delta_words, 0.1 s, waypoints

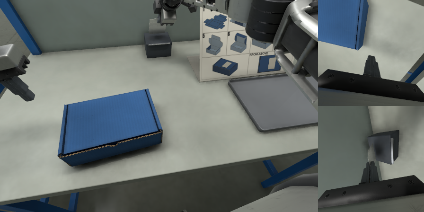R 4 264 686, -25 70 67, 11 71 -70, 0. L -338 292 281, 10 99 5, -96 11 -25, 0. Base. Head -18 50. Camera 437, 0 77 64, 100 0 0

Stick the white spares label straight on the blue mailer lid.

R down 1 tipaway 0 open 1 L right 0 B500500500 E501500
